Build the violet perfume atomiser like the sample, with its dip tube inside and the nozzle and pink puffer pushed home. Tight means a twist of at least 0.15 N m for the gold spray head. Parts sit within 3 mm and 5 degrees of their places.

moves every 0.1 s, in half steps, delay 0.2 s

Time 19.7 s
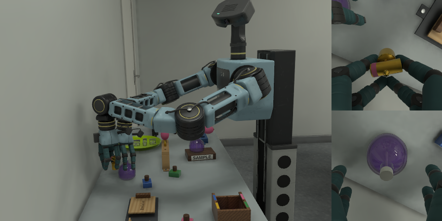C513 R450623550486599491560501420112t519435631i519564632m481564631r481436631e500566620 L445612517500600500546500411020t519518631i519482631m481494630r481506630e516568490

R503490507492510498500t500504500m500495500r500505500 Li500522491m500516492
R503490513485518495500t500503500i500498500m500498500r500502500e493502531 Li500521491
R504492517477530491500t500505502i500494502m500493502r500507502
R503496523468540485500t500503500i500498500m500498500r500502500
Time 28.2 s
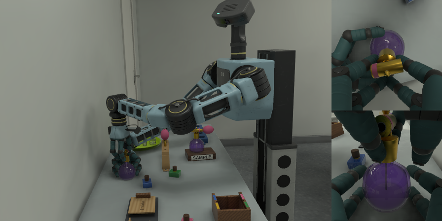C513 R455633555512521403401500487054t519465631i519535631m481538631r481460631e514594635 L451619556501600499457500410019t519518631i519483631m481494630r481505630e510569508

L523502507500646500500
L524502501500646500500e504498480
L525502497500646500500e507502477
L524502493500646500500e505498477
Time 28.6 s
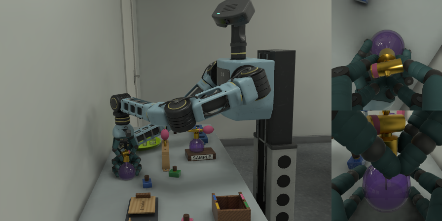C513 R454633555512521403401500487054t519465631i519535631m481538631r481460631e514594635 L454619558500600499404500474019t519518631i519483631m481494630r481505630e509567507

L523502489500646500500
L520502484500644500500
L516502481500644500500
L511502478500644500500
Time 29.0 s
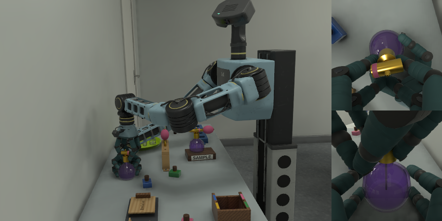C513 R454633555512521403401500487054t519465631i519535631m481538631r481460631e514594635 L457619557499600499417500556019t519518631i519483631m481494630r481505630e510566502

L507502477500646500500
L501502476498646500500
L497502477498646500500
L492502480498646500500
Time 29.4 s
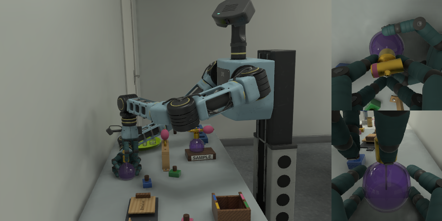C513 R454633555512521403401500487054t519465631i519535631m481538631r481460631e514594635 L459619554498600500488500599019t519518631i519483631m481494630r481505630e511564497

L488502481500646498500
L485500484500646498500
L482502488498644500500
L479502493498644500500
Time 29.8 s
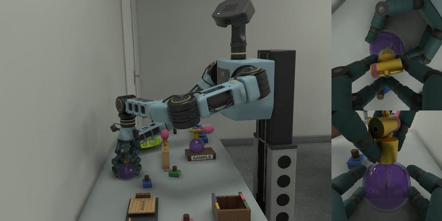C513 R454633555512521403401500487054t519465631i519535631m481538631r481460631e514594635 L458619551498600500560501580019t519518631i519483631m481494630r481505630e512561495

L480502500500642500500
L481502502500628500500
L487502505500608500500
L491500504500570502500
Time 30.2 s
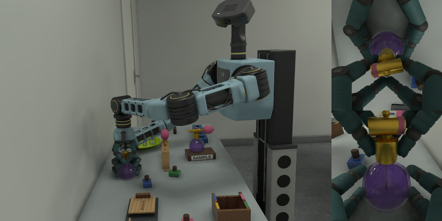C513 R454633555512521403401500487054t519465631i519535631m481538631r481460631e514594635 L454619549500600501600500497019t519518631i519483631m481494630r481505630e510559496

hold
hold
hold
hold
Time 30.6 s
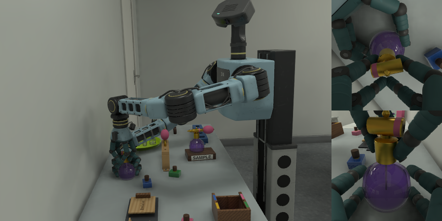C513 R454633555512521403401500487054t519465631i519535631m481538631r481460631e514594635 L452619549500600501587500450019t519518631i519483631m481494630r481505630e510558498

L502502500498498500500t500490497i500516494m500513494r500488494
L504502499498494500500t500497499i500505498m500504498r500496498
L504502499500492500500t500501500i500499500m500499500r500501500
L504500499500490500500t500503500i500497500m500497500r500503500
L504500499500486500500t500505500i500496500m500495500r500505500
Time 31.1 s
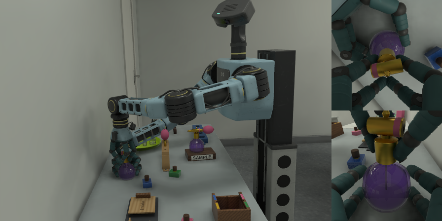C513 R454633555512521403401500487054t519465631i519535631m481538631r481460631e514594635 L452619549500600501587500450020t519518631i519482631m481494630r481506630e509558498

L504500499500478500500t500516500i500486500m500479501r500521501
L509498498500456500500t500511500r500521501
L513494497500430500500t500505500i500493500m500483501
L519490498500398502500i500499500
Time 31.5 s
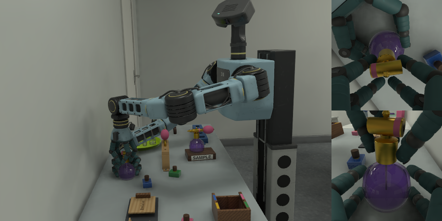C513 R454633555512521403401500487054t519465631i519535631m481538631r481460631e514594635 L453620549500600501591500458032t519525631i519476631m481487630r481512630e510558498

L520490500500376502500m500496500r500504500
L523488505500362500500
L523488509500358500500
L520488512500356500500e502512502
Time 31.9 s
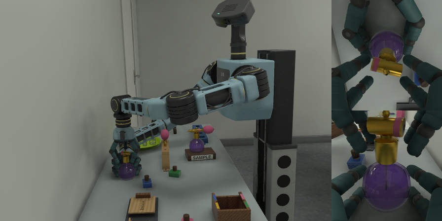C513 R454633555512521403401500487054t519465631i519535631m481538631r481460631e514594635 L455619549499600501600501499045t519530631i519469631m481471631r481528631e511559495

L517490516500356500500e500516508
L514490519500356500500
L510490521500356500500
L505488524500356500500
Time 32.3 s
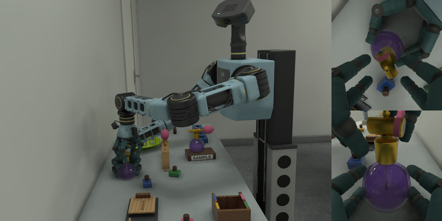C513 R454633555512521403401500487054t519465631i519535631m481538631r481460631e514594635 L458617550499600500567501574044t519530631i519470631m481470631r481530631e511560495

L499488524502356500500
L495488523502356500500
L491490521502356500500
L486490515500356500500
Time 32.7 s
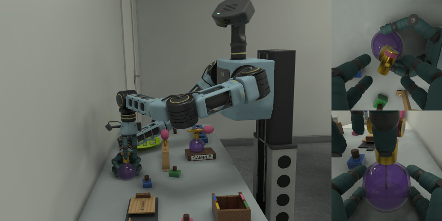C513 R454633555512521403401500487054t519465631i519535631m481538631r481460631e514594635 L459615554499600499478501597044t519530631i519470631m481470631r481530631e511562498

L483490513500356500500
L480492508500356500500
L481496504500356500500
L480498500500356502500
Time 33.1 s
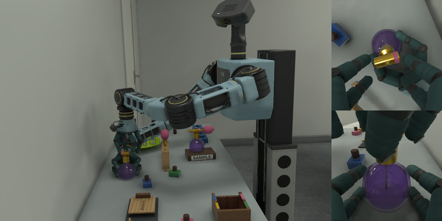C513 R454633555512521403401500487054t519465631i519535631m481538631r481460631e514594635 L457613557500600499412500547044t519530631i519470631m481470631r481530631e509563502

L481498494500356502500
L482498490500356502500
L485500486500360502500e501514513
L489500485500372500500e504516509
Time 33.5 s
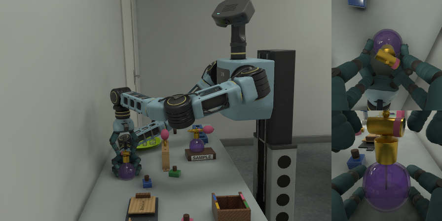C513 R454633555512521403401500487054t519465631i519535631m481538631r481460631e514594635 L453613558500600499407500464044t519530631i519470631m481470631r481530631e509564506

Rt499519496i501469491m501470492r501531493 L493500486500394500500
Ri501469491m501470492r501531493 L496500489500432500500
Ri501469491m501470492r501531493 L501500494500466500500
Ri501469491m501470492r501531493
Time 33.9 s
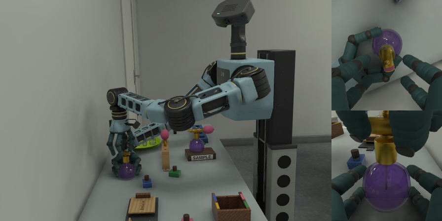C513 R454633555512521403401500487054t519465631i519535631m481538631r481460631e514594635 L450613555500600499459500409044t519530631i519470631m481470631r481530631e509566507

Ri501469491m501470493r501531493
hold
L500498500t500494500i500506500m500506500r500494500
L500500500t500488500i500512500m500513500r500488500
Lt500488500i500512500r500488500
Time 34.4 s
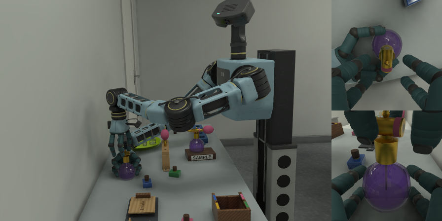C513 R454633555512521403401500487054t518465631i519535631m481538631r481460631e514594635 L450613555500600500473500404044t519530631i519470631m481470631r481530631e509566507

L500502500t500488500i500513500m500513500r500488500
Lt500496499i500507498m500507498r500494498
Lt500488495i500519492m500519492r500481492
L502500500500506502500t500496499i500507498m500507498r500494498
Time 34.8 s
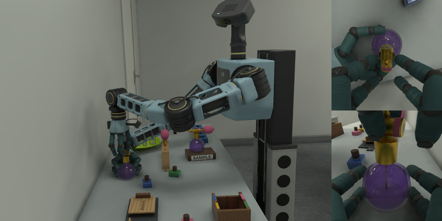C513 R454633555512521403401500487054t518465631i519535631m481538631r481460631e514594635 L450613555500600500473500404019t519517631i519482631m481482631r481518631e509566507

L503500505500530502500t500487495i500520491m500518492r500482492
L506500510500560500500t500479489i500532481m500524484r500476485
L510500512500592500500t500476487i500537476m500528480r500472481
L513500515500616500500
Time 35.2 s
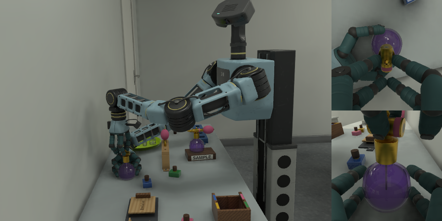C513 R454633555512521403401500487054t518465631i519535631m481538631r481460631e514594635 L450613555500600499468499405011t519513630i519486630m481494628r481507628e509566507

L517500514500630500500
L520500511498634500500
L523500507498636502500
L524500503498636502500
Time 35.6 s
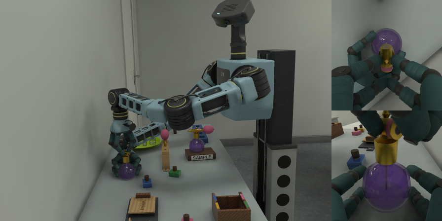C513 R454633555512521403401500487054t518465631i519535631m481538631r481460631e514594635 L452613557500600500419499442009t519512629i519487630m481496627r481505627e509565507

L523500497500636500500
L522500493500636500500
L521500488500636500500
L517500485498636500500
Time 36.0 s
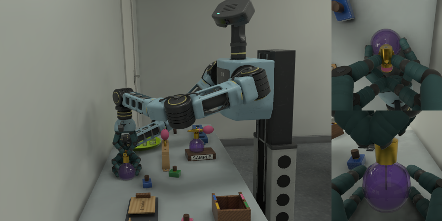C513 R454633555512521403401500487054t518465631i519535631m481538631r481460631e514594635 L455613558499600499402499518009t519512629i519487630m481496627r481505627e509563504

L514500483498636500500
L511500480498636500500
L507500477500636500500
L503500478500636500500
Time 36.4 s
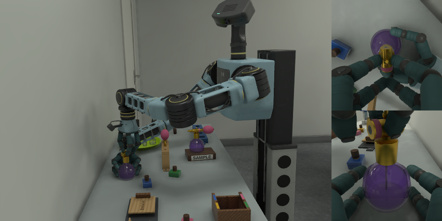C513 R454633555512521403401500487054t518465631i519535631m481538631r481460631e514594635 L458614556499600499446500584009t519512629i519487630m481496627r481505627e510561499

L499500477500636500500
L494500478500636500500
L488500481498636500500
L485500484498636500500
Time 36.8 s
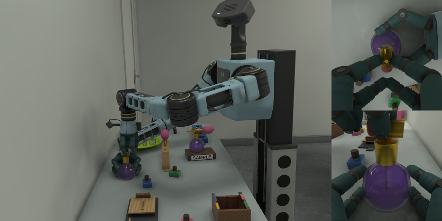C513 R454633555512521403401500487054t518465631i519535631m481538631r481460631e514594635 L459614552499600500523500597009t519512629i519487630m481496627r481505627e511559495

L482500488498636500500
L482500490500636500500
L480500496500634500500
L480500500500632500500
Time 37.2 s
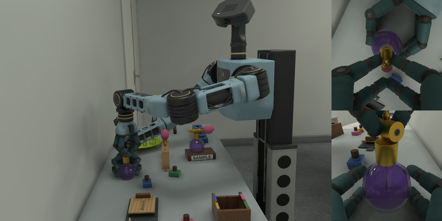C513 R454633555512521403401500488054t518465631i519535631m481538631r481461631e514594635 L457614549499600500587500550009t519512629i519487630m481496627r481505627e511557495

L481500504500620502500
L485500505500602502500
L491500504500566502500
hold
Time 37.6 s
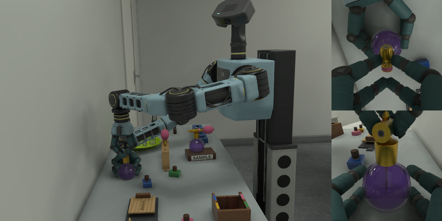C513 R454633555512521403401500487054t518465631i519535631m481538631r481461631e514594635 L453614549500600501597500475009t519512629i519487630m481496627r481505627e510556497

hold
hold
hold
L502500500500496500500t500482491i500529483m500521486r500479487
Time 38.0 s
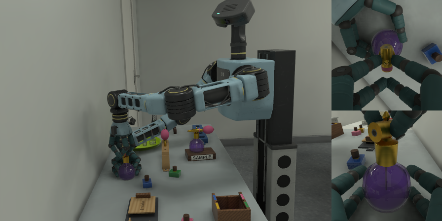C513 R454633555512521403401500487054t518465631i519535631m481538631r481461631e514594635 L452614549500600501586501448008t519512629i519487630m481496627r481505627e509555498

L502500500500494500500t500494498i500511496m500508497r500493497
L502500500500492500500t500501500i500499500m500499500r500501500
L504500499500490500500t500503500i500497500m500497500r500503500
L504500499500486500500t500504500i500495500m500495500r500505500
L506500499500478500500t500516500i500483500m500481502r500518502
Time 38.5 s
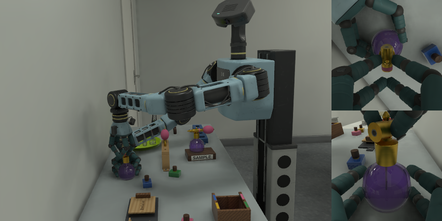C513 R454633555512521403401500487054t518465631i519535631m481538631r481461631e514594635 L452614549500600501587501450011t519514630i519487630m481494628r481507628e509555498

L509498498500456500500t500517501m500480503r500519503
L513498497500430500500t500511501i500489501m500483503r500516503
L519498498500400500500i500496500m500490501r500510501e506512489
L522498501500376500500e506516491
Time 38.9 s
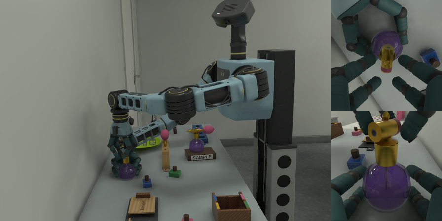C513 R454633555512521403401500487054t518465631i519535631m481538631r481460631e514594635 L453614549500600501593500463037t519527630i519474631m481481630r481520629e510556497

L523498505500364500500t500499500m500497500r500503500
L523498509500358500500
L520498512500356500500
L519498518500356500500
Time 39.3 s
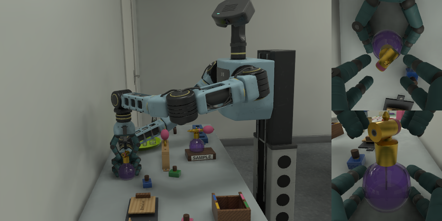C513 R454633555512521403401500487054t518465631i519535631m481538631r481460631e514594635 L456614549499600500596501528044t519530631i519470631m481471631r481529631e511558495

L514498521500356500500
L509498523500358498500
L503498523500358500500
L499498522500358500500
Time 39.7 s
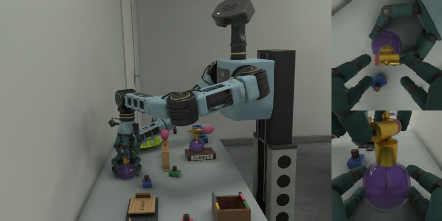C513 R454633555512521403401500487054t518465631i519535631m481538631r481460631e514594635 L459614552499600500542501591044t519530631i519470631m481470631r481529631e511559495

L495498522500356500500
L491498521500356500500
L488498518500356500500
L484498515500358502500
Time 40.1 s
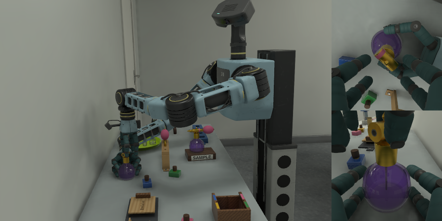C513 R454633555512521403401500487054t518465631i519535631m481538631r481460631e514594635 L459613555500600499460501592044t519530631i519470631m481470631r481530631e510561499

L482498508500358502500
L481498504500358502500
Rt500518497 L480498498502356500500
L480500496502356500500e498512520
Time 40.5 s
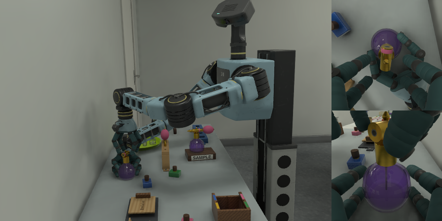C513 R454633555512521403401500487054t518465631i519535631m481538631r481460631e514594635 L456613558500600499405500530044t519530631i519470631m481470631r481530631e509562503

L482498490500356502500e501514516
L485500486500358502500
L487500483500358500500
L490500479500358500500
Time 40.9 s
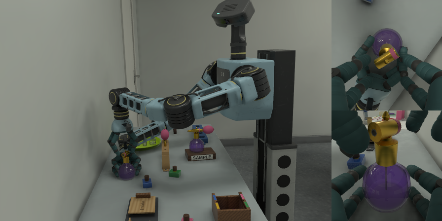C513 R454633555512521403401500487054t519465631i519535631m481538631r481460631e514594635 L452613558500600500410500457044t519530631i519470631m481470631r481530631e509564506

L494498478500358500500
L501498478500360500500
L505498478500374500500
L506498483500394500500
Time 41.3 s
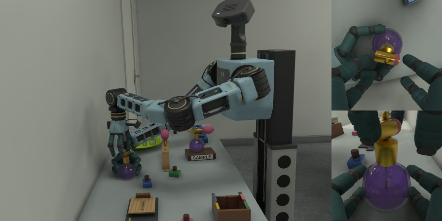C513 R454633555512521403401500487054t519465631i519535631m481538631r481460631e514594635 L450613554500600500483500401044t519530631i519470631m481470631r481530631e509566507

L506500489500432500500
hold
hold
L502500500500498500500
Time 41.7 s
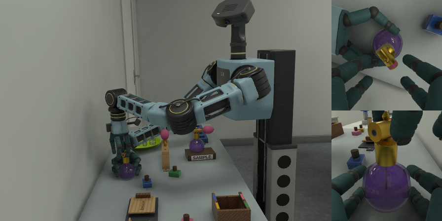C513 R454633555512521403401500487054t519465631i519535631m481538631r481460631e514594635 L450613551500600500546500411044t519530631i519470631m481470631r481530631e510568505

hold
hold
Lt500495500i500505500m500505500r500496500
L504502501
L504504501t500495500r500496500
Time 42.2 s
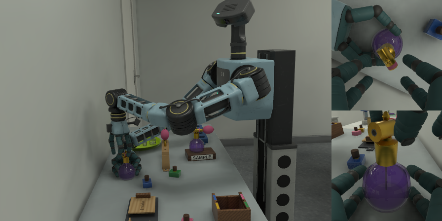C513 R454633555512521403401500487054t519465631i519535631m481538631r481460631e514594635 L450613551500600500551500414043t519530631i519470631m481470631r481529631e510568505

Lt500495500i500504500m500505500r500496500
L502502498t500495500i500504500m500505500r500496500
Lt500495500i500504500r500496500
Lt500495500i500504500m500505500r500496500
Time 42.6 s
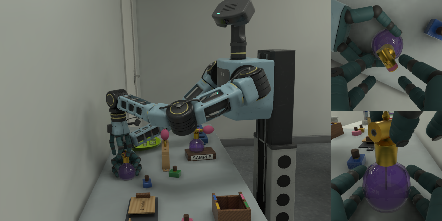C513 R454633555512521403401500487054t519465631i519535631m481538631r481460631e514594635 L450614551500600500551500414031t519523631i519475631m481476631r481525631e511569505

Lt500495500i500504500m500505500r500496500
Lt500495500i500504500r500496500
L502500500500504500500t499500500i500504500m500504500r500496500
L501500506500530500500t500501500i500504500m500504500r500496500
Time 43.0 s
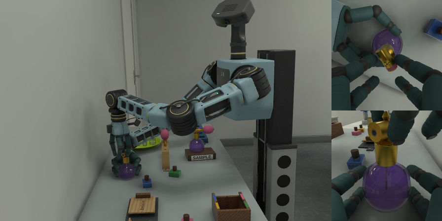C513 R454633555512521403401500487054t519465631i519535631m481538631r481460631e514594635 L450614551500600500551500414021t519518631i519480631m481482631r481520631e511569505

L498500510500562500500i500504500m500504500r500496500
L499500516498596500500i500499500m500504500r500496500
L500498520500618502500m500504500r500496501
L504500521500632500500m500504501r500496501
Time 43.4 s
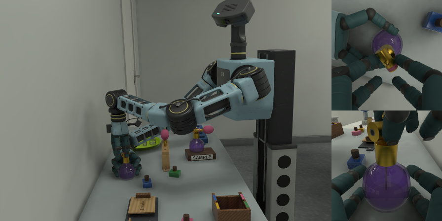C513 R454633555512521403401500487054t519465631i519535631m481538631r481460631e514594635 L450614552501600500531500405019t519518631i519483631m481486631r481516631e510568505

L506498522500638500500m500504500r500496500
L510498521500640500500m500505500r500495500
L515500517500640500500m500506500r500494500
L519500514500638500500r500495500
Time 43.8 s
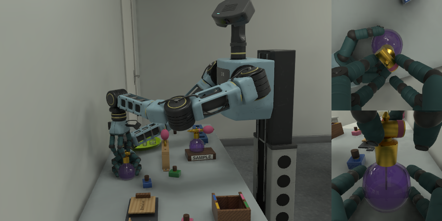C513 R454633555512521403401500487054t519465631i519535631m481538631r481460631e514594635 L450614556500600499455500411022t519519631i519481631m481490631r481511631e509565507

L520500511500638500500m500501500e502498492
L523500507500638500500t500489496i500516494m500514492r500486492
L524500501500640500500t499479490i500530485m500527481r500473481
L525500497500640500500t499473486i500538477m500535472r500465472
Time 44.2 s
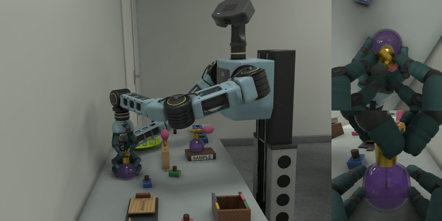C513 R454633555512521403401500487054t519465631i519535631m481538631r481460631e514594635 L453614558500600499404500472022t519518631i519481631m481494632r481508632e509564506

L524498493500640500500t500477488i500534479r500466474
L521498488498638500500m500534473
L517498485498638500500
L514498481498638500500
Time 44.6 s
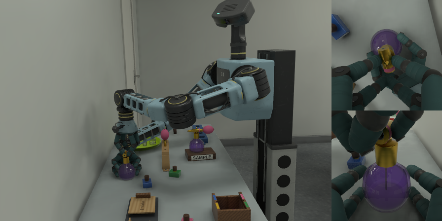C513 R454633555512521403401500487054t519465631i519535631m481538631r481460631e514594635 L457614558499600500415500552010t518513629i519487629m481496630r481505630e509563502

L511498480500638500500
L507498479500640500500
L501498478500640500500
L496498479500640500500
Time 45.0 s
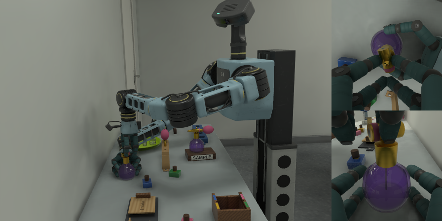C513 R454633555512521403401500487054t519465631i519535631m481538631r481460631e514594635 L459615554499600499480500598010t519513629i519487629m481496630r481505630e510561498

L492498480498638500500
L490498481498638500500
L487498485498636500500
L486498489500624500500
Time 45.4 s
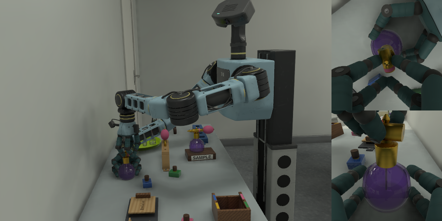C513 R454633555512521403401500488054t519465631i519535631m481538631r481460631e514594635 L458615551499600500559501581010t519513629i519487629m481496630r481505630e511559495

L485498493500606500500
L488498497500582500500
L492498498500564500500
L494498501500552500500
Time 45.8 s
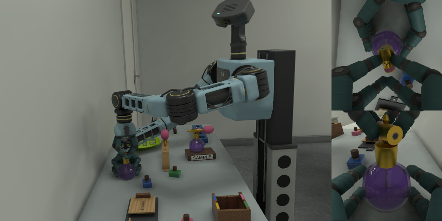C513 R454633555512521403401500487054t519465631i519535631m481538631r481460631e514594635 L456615549500600500597500523010t519513629i519487629m481496630r481505630e511557495

L494498501500546500500
L496498501500532500500
hold
hold
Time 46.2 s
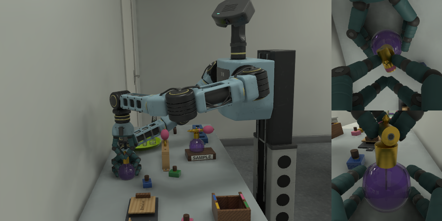C513 R454633555512521403401500488054t519465631i519535631m481538631r481460631e514594635 L454615549500600500600500492011t520513629i519486629m481496630r481505630e510556496

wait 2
R506498501t500509499i500484497m500484498r500516498 L504498501500500500500t499489495i500519491m500519489r500481489
R505498503t500501500i500501500m500501500r500501500 L504496501500496500500t500501500i500499500m500499500r500499500
R505496505t500498500i500502500m500502500r500498500 L504496501500492500500t500502500i500498500m500498500r500502500
R503494507t500496500i500504500m500504500r500496500 L504494501500488500500t500504500i500496500m500496500r500504500
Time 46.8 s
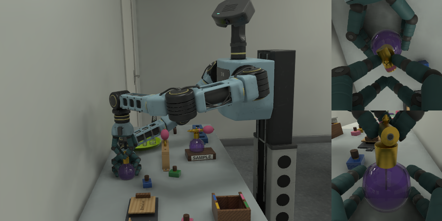C513 R454633555512521403401500488054t519465631i519535631m481538631r481460631e514594636 L454615549500600500599500488011t520513629i519486630m481496630r481505630e510556496

R500488518t500490500i500509500m500508500r500491500 L506492501500480500500t500510501i500490501m500485500r500516500
R499480533t500490500i500510500m500508500 L508490502500470500500t499517501i500486501m500480500r500519500
R500470549501498506500t500494500i500507500m500504500r500497500 L509488504500452500500t499511501i500491501
R499458561501496515500i500502500r500501500 L511488504500434500500t499503500m500489500r500510500
